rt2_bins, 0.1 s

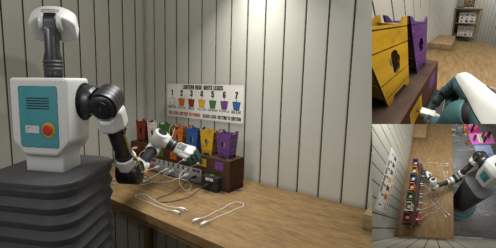R 514 -406 125, 44 -45 -77, -50 -84 21, 2, tips 15 33 125, 16 55 126, 7 45 65, -10 42 58, -22 41 53. Base. Camera -998 -679 530, 97 21 -14, 22 -98 0

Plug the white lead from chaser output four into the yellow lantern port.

0 129 128 128 128 128 128 255 128 133 126 129 123 125 128 128 128 128 128 128 128 128 128 128 128 128
